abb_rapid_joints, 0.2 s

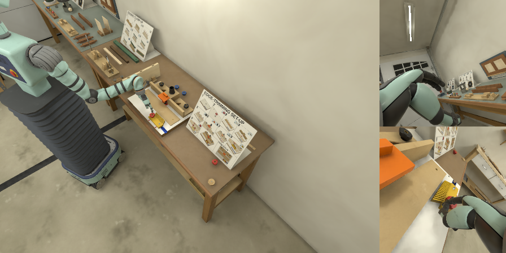R joints 9 13 38 83 14 -115 119, 288 -564 69, 6 12 -99, -50 -86 -13, 0, tips 27 65 79, 24 92 102, 5 34 54. L joints -30 18 46 105 102 -23 -35, 252 619 252, 78 14 -61, -46 -54 -71, 60, tips 12 -3 104, 18 -76 105, 4 -76 105. Torso joints 408. Base. Camera -479 -1295 1182, 54 28 -80, 46 -89 0
T_ROB_R: MoveAbsJ [9.4,12.9,38.3,83.0,13.8,-115.2,119.0], vmax, fine, tool0;
T_ROB_R: g_MoveTo 0.0;
T_ROB_R: Set_thumb [27.2,65.4,79.1];
T_ROB_R: Set_index [24.0,92.3,102.1];
T_ROB_R: Set_middle [4.7,34.0,54.0];
T_ROB_L: MoveAbsJ [-29.6,17.7,45.9,105.4,102.1,-23.4,-35.1], vmax, fine, tool0;
T_ROB_L: g_MoveTo 60.3;
T_ROB_L: Set_thumb [12.4,-3.0,104.1];
T_ROB_L: Set_index [18.0,-75.7,105.3];
T_ROB_L: Set_middle [3.5,-76.0,105.4];
Set_torso [407.6];
Set_base [0.0,0.0,0.0];

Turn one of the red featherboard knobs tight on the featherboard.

T_ROB_R: MoveAbsJ [8.8,15.1,39.4,81.4,14.7,-113.3,117.0], vmax, fine, tool0;
T_ROB_R: g_MoveTo 0.5;
T_ROB_R: Set_thumb [27.4,65.5,79.5];
T_ROB_R: Set_index [23.8,92.2,101.9];
T_ROB_R: Set_middle [4.6,33.4,54.2];
T_ROB_L: MoveAbsJ [-29.6,17.6,45.9,105.4,102.2,-23.5,-35.2], vmax, fine, tool0;
T_ROB_L: g_MoveTo 60.6;
T_ROB_L: Set_thumb [12.5,-2.5,103.9];
T_ROB_L: Set_index [18.0,-76.0,105.5];
T_ROB_L: Set_middle [3.5,-76.7,105.4];
